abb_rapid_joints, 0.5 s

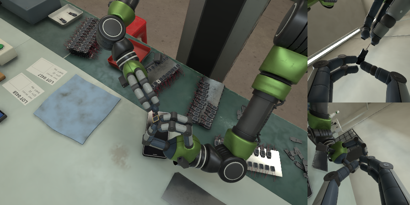R joints -11 -20 92 68 -59 -68, 400 30 201, 53 83 14, 27 -33 90, 1, tips 0 -9 145, 12 10 146, -12 10 147. L joints 6 5 40 113 -83 -148, 447 69 232, 19 -61 77, 48 -63 -61, 4, tips 0 11 129, 12 -11 131, -12 -7 130. Torso joints 747. Camera 637 151 621, -49 -25 -84, -56 82 9
T_ROB_R: MoveAbsJ [-10.7,-19.8,91.9,67.5,-59.0,-67.9], vmax, fine, tool0;
T_ROB_R: g_MoveTo 1.4;
T_ROB_R: Set_thumb [0.0,-8.7,145.0];
T_ROB_R: Set_index [11.5,9.8,146.4];
T_ROB_R: Set_middle [-11.5,9.9,146.8];
T_ROB_L: MoveAbsJ [5.7,5.4,40.4,113.2,-82.9,-148.2], vmax, fine, tool0;
T_ROB_L: g_MoveTo 3.6;
T_ROB_L: Set_thumb [0.0,11.5,128.9];
T_ROB_L: Set_index [11.5,-11.3,130.7];
T_ROB_L: Set_middle [-11.5,-7.1,129.6];
Set_torso [747.5];

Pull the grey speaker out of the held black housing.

T_ROB_R: MoveAbsJ [-12.1,-19.2,92.0,67.7,-58.8,-65.5], vmax, fine, tool0;
T_ROB_R: g_MoveTo 1.9;
T_ROB_R: Set_thumb [0.0,-8.9,145.1];
T_ROB_R: Set_index [11.5,10.5,147.0];
T_ROB_R: Set_middle [-11.5,10.2,147.0];
T_ROB_L: g_MoveTo 0.0;
T_ROB_L: Set_thumb [0.0,9.7,128.0];
T_ROB_L: Set_index [11.5,-8.0,129.3];
T_ROB_L: Set_middle [-11.5,-7.2,129.5];
